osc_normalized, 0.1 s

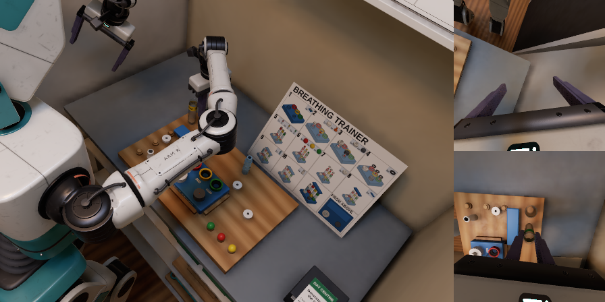R 593 -139 135, 1 0 -100, 96 -30 1, 29. L 455 194 271, -12 44 -89, -30 84 45, 128. Base. Camera -121 -554 993, 57 25 -78, 55 -82 14

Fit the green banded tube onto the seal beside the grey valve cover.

[-0.034, -0.034, 0.107, 0.000, 0.000, 0.000, 0.77, 0.000, 0.000, 0.000, 0.000, 0.000, 0.000, -1.00, 0.000, 0.000, 0.000]
